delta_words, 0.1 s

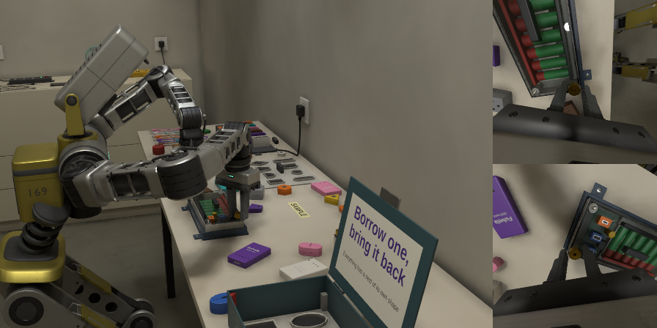R -35 575 1396, 0 100 0, -76 0 65, 28. L -164 575 1577, 0 100 0, -99 0 13, 28. Base. Camera 1430, -1 30 95, 100 3 0

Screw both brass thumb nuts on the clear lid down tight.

R right 0 cw 4 L right 0 cw 4
